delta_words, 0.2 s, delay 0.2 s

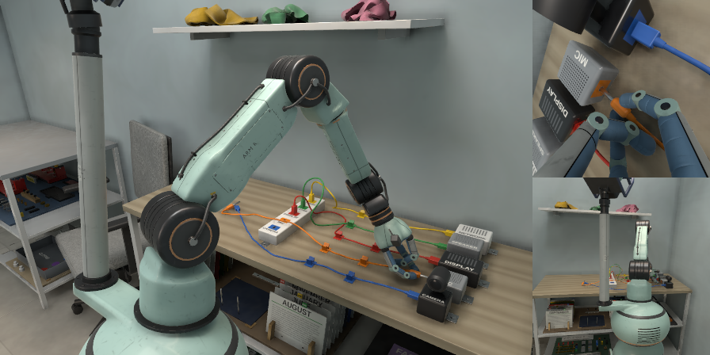R 355 596 803, 47 80 -37, -66 59 46, 19, tips 0 29 102, 12 -1 143, -12 0 143. Base. Camera 622, -1 37 93, 100 3 0

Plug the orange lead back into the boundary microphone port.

R right 7 near 5 close 3t500499499i479498489m522498488 B500500500
